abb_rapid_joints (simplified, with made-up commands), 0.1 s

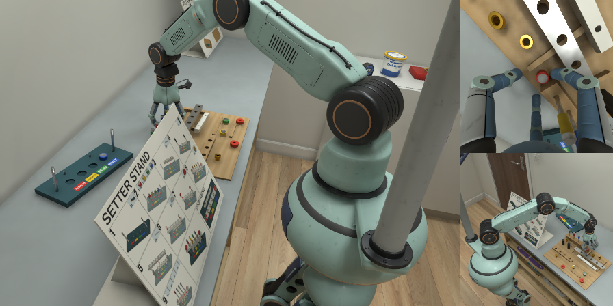R joints 32 61 67 -3 46 -142, 529 -358 40, -1 -8 -100, -37 92 -7, 55, tips 0 -35 147, 31 18 146, -31 17 146. Torso joints 317. Base. Camera 172 728 688, 10 -83 -56, -98 -18 10
MoveAbsJ [31.8,60.5,67.4,-2.7,46.3,-141.7], v10, fine, tool0;
g_MoveTo 54.7;
Set_thumb [0.0,-35.2,146.6];
Set_index [30.7,17.7,146.4];
Set_middle [-30.7,17.4,146.3];
Set_torso [316.7];
Set_base [0.0,0.0,0.0];

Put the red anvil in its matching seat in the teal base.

MoveAbsJ [31.7,61.4,67.2,-2.8,45.7,-141.6], v60, fine, tool0;
g_MoveTo 54.6;
Set_thumb [0.0,-35.8,146.6];
Set_index [31.1,17.7,146.3];
Set_middle [-30.9,17.4,146.2];
Set_base [0.1,0.0,0.0];
